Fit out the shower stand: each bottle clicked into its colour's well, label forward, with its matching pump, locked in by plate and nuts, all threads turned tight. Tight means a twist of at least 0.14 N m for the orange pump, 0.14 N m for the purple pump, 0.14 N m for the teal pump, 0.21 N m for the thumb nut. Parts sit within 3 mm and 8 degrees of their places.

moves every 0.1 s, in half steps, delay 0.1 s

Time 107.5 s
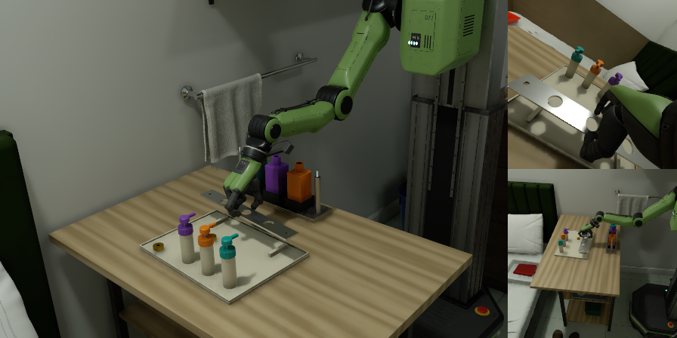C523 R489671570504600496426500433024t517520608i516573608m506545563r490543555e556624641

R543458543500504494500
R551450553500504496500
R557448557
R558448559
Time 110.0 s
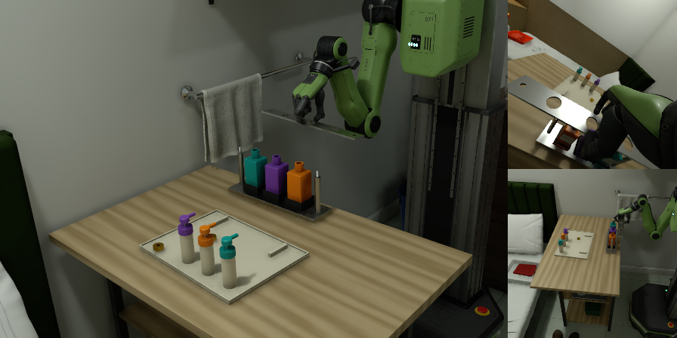C523 R535632618496599489426490433024t517520607i518573608m506545563r490543555e582648664

R500540500e499542498
R500528500e494534496
hold
hold
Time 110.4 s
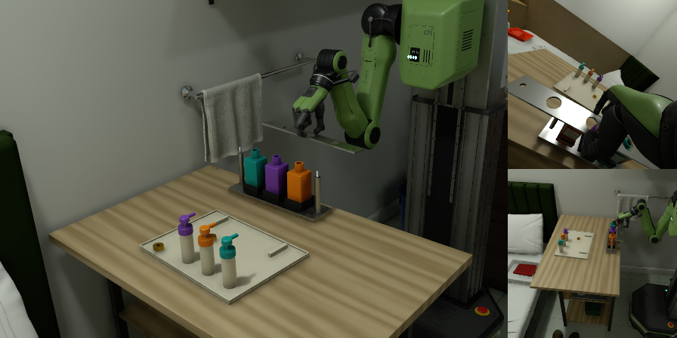C523 R535640618496599490426490433024t517520607i518573608m506545563r490543555e582657664

hold
hold
hold
B502500500
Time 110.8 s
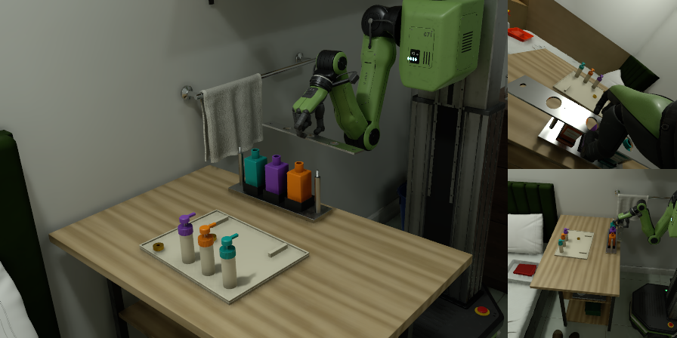C523 R535640617495599489426490433024t517520607i518573608m506545563r490543555e582657663

B512500500
B527500500
B537500500
B536500500
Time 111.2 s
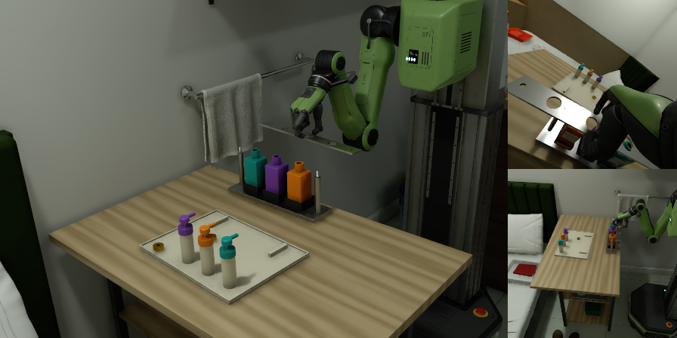C523 R533640615495599489426489433024t517520607i518573608m506545563r490543555e578657660

B523500500
B508500502
Rt502520492 B499500507
B498500514
